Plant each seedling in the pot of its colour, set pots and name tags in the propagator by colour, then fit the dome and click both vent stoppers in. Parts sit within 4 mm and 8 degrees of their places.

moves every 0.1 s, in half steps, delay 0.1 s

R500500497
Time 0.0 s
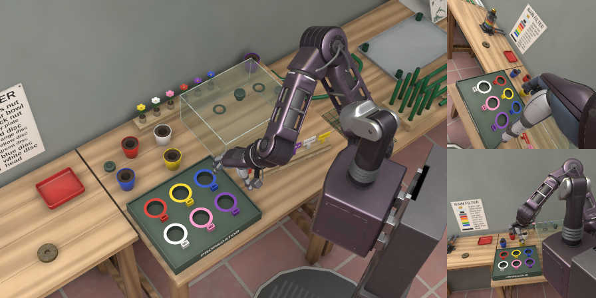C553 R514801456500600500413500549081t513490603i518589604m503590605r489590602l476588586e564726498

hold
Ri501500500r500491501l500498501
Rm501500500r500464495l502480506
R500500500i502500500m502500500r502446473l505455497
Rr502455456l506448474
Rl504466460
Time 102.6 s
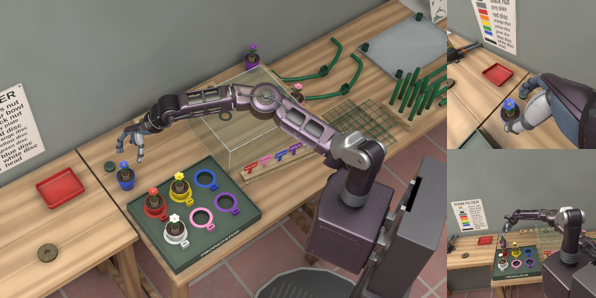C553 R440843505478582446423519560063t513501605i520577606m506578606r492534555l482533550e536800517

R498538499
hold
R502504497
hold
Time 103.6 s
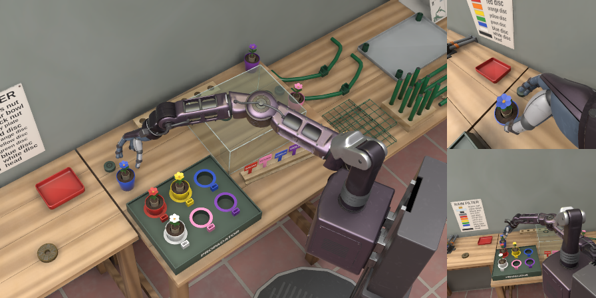C553 R440852504478582447423519561063t513501605i520577606m506578606r492534555l482533550e535806516

R489552471
R491542473
R495522484
R499508492
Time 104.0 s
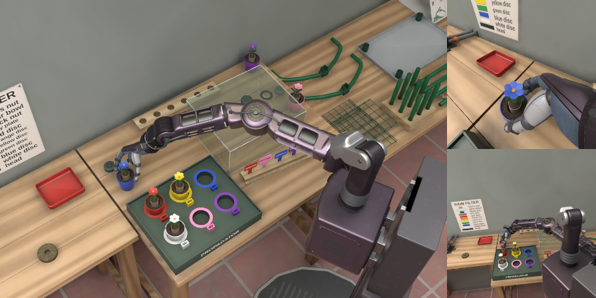C553 R438862500478581446423519561063t513501605i520577606m506578606r492534555l482533550e533811513

hold
hold
Rt500504500i500496500m500496500
hold
hold
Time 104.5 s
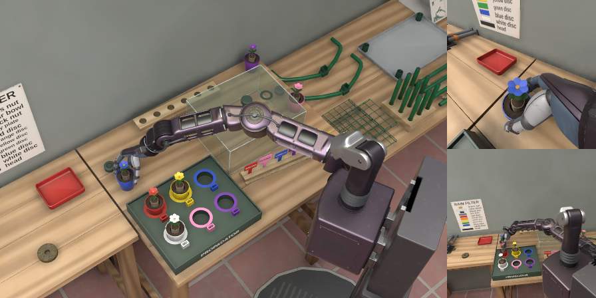C553 R437862499477581446423519561058t513504605i520574606m506575606r492534555l482533550e532811513

Rt500504500i500497500m500495500
Ri500496500m500495500
Rt500504500m500495500
Rt500499500i500496500m500500499
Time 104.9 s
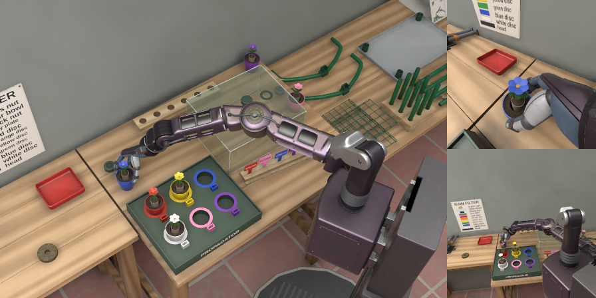C553 R437862499477581446423519561052t513506605i520571606m506571606r492534555l482533550e532811513

Rt500502500i500500499m500498499
Rt500507500i500498500m500496499r500500498l501500499
Rt500509500l501500498
R502486497i500497500m500495499r500500497
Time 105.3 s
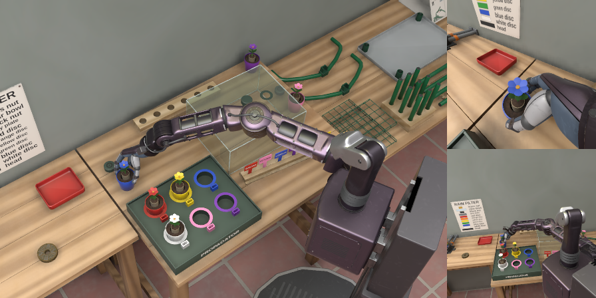C553 R437862499477581446423519561051t513507605i520571605m505571605r492534554l482533549e532811513

R504466498l500500498
R514434498500496500500r500500498l500500498
R528404499500490500500t501507500r500500498
R556388500500478500500r499500498l500501498e548424552
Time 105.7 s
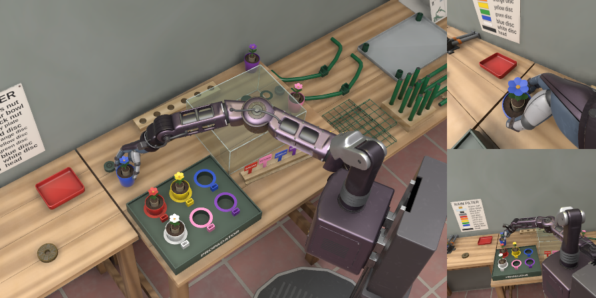C553 R440852499479581446421519559051t512507605i520570605m505570605r492534552l482533546e535804516

R586392500500466500500
R613410501500456500500r500501498
R630430502500450500500
R640450502500444500500m500496500l500501499
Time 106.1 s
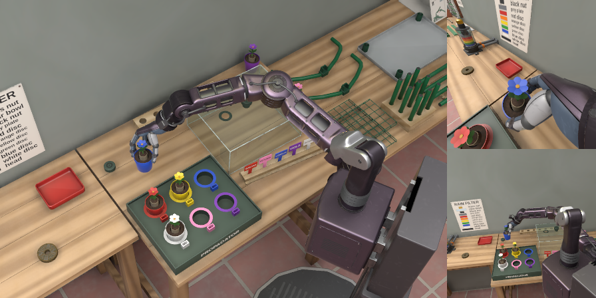C553 R459834500493581442409518537051t513507605i520570605m505570605r492535549l482534545e550793531

R646468501500442500500
R643490502500442500500r499501499
R633518502500446500500e585530553
R607552499500456497500e563538539
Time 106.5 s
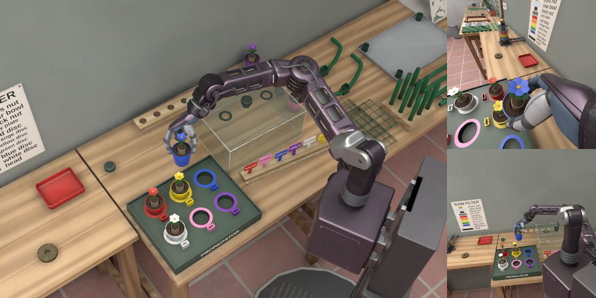C553 R486831501512582444402517503051t513507605i520570605m505570605r491535549l482535544e568796544

R572584498500468497500e540544526
R540592498498482499500
R517580498
R505552496500498500500
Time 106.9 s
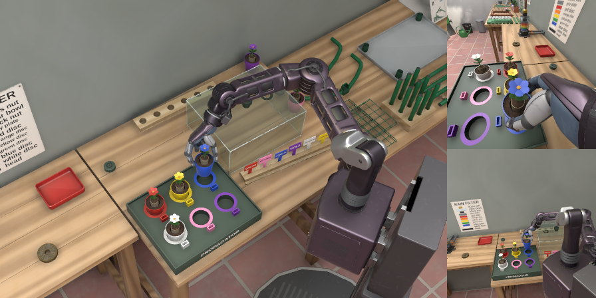C553 R496847501521581446402518489051t513507605i520570605m505570605r491536548l482535544e574804548

hold
R500506497
hold
hold
R500512500503500500500
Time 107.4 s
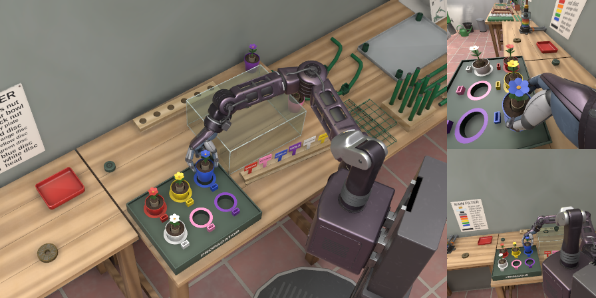C553 R496850501521581446402518489051t513507605i520570605m505570605r491536548l482535544e574805548

R500524500504500501500
R500534500
R501534498
R500530497502500501500
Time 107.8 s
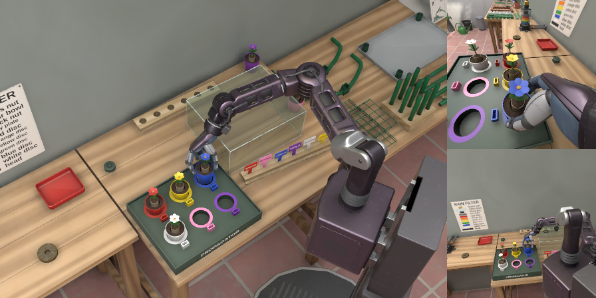C553 R496856501521582447402518489051t513507605i520570605m505570605r491536548l482535544e573808548

R500522497
hold
R501502498
hold
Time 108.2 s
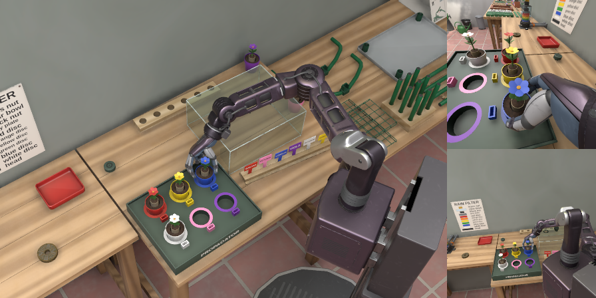C553 R496859501521583448402517489051t513507605i520570605m505570605r491536548l482535544e573809548

hold
Rt500504500i500499500m500498500
Rt500501500i500499500m500499500
Rt500498500i500502500m500502500
Rt500496500i500504500m500504500
Rt500495500i500505500m500505500
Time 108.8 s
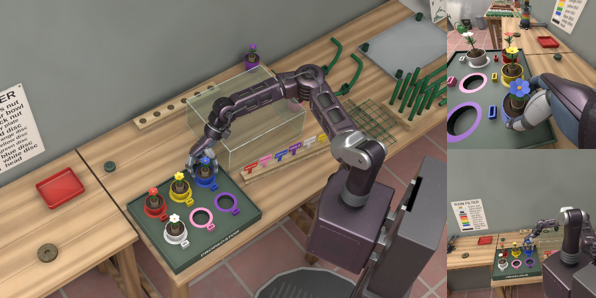C553 R496859501521583448402517489054t513505605i520572605m505572606r491536548l482535544e573809548

Rt500497500i500505500m500505500r500500501l500500501
Rr500499504l500499503
Rr500500503
R498490503r500501503l500500502
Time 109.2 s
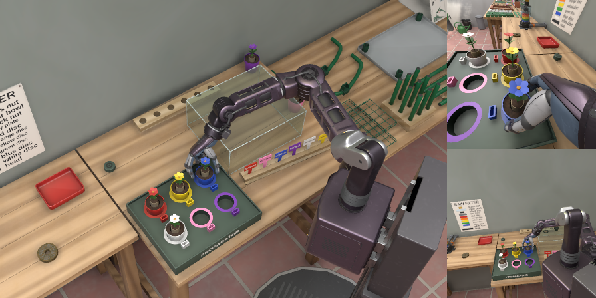C553 R496859501521583448402517489062t513502605i520577605m506577606r491535551l481534546e573809548

R495474514r500500502l500500501
R490450523l500500501
R489428527l500500501
R490406523r500500501e501460496
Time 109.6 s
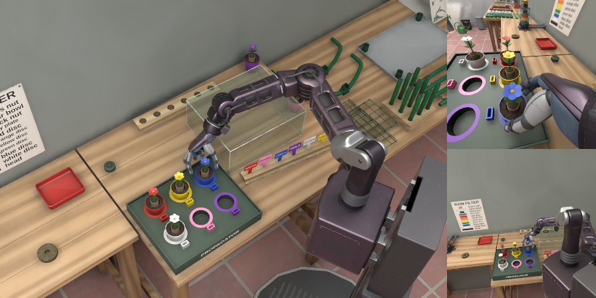C553 R495853505521583448402517489063t513502605i520577605m506577606r491535553l481534548e573807548

R496394512r500500501l501500501e502452494
R499398502r500500501e499450492
R502418497
R500448497r500499501
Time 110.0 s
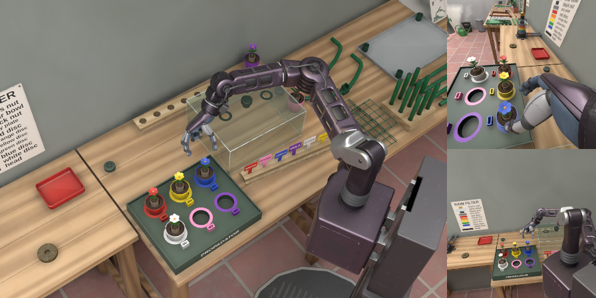C553 R494834507521583448402517489063t513502605i520577605m506577606r491535554l482534549e573798547

R501476498l500499501
hold
hold
Rr500500501
